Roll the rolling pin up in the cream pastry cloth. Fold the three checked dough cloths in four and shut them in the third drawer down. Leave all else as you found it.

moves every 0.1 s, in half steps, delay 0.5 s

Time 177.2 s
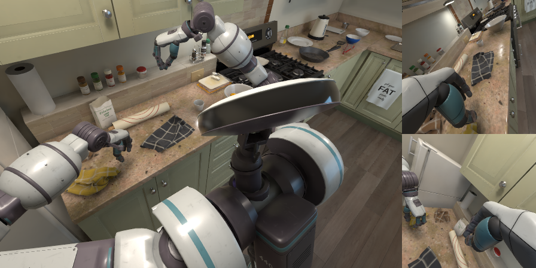C545 R462608462479598502403479509000t520552652i531565655m506563654e585635469 L420685400500600500486500401038t521471653i530413655m506413654e376623268

R528578516499496494500t500494500
R528580516501496493500e546528488
R525582516501496493500t501500500i500499500e546526488
R525580516499496494500i500499500
R524582514499496494500
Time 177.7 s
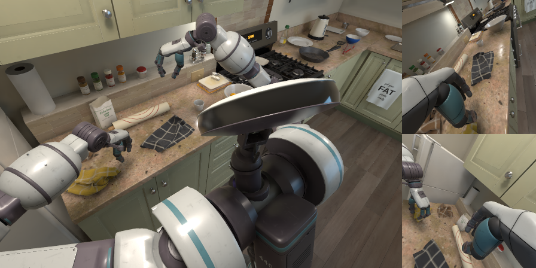C545 R468622465482598502402482507038t521529653i530587655m505588655e594643467 L420685400500600500486500401038t521471653i530413655m506413654e376623268

R525580516499496494500
R522582515499496494500
R521582513501496493500
R520582511501496493500
R519582512499496494500
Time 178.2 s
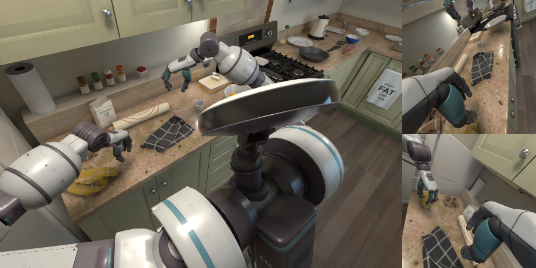C545 R475643469488599501401488503043t521526653i530590655m505590654e605651464 L420685400500600500486500401038t521471653i530413655m506413654e376623267

R519584512500498496500
R519584512501498497500e531520482
R518584511501498497500e531518482
R518584511501498497500e528520484
R517586509499498498500e523524484
